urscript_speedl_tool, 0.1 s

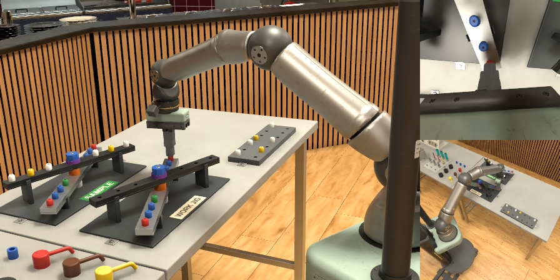R -134 553 1505, 0 100 0, -96 0 29, 0. Base. Camera 1422, -1 33 94, 100 4 0

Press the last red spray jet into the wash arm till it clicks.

speedl(in_tool([-0.005, -0.011, -0.093, -0.04, 0.01, 0.00]), a=5)
rq_move(255)
set_base([0.000, 0.000, 0.00])
